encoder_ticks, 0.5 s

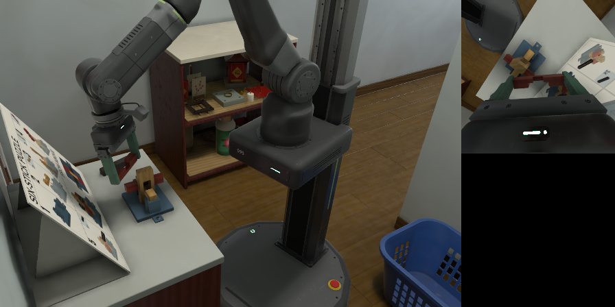R joints 12 42 85 9 60 45, 522 -130 150, -8 15 -98, 88 47 0, 99. Torso joints 482. Camera 960 600 738, -62 -56 -55, -68 73 3
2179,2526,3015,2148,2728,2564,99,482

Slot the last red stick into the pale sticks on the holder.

2186,2503,3079,2174,2681,2870,89,482
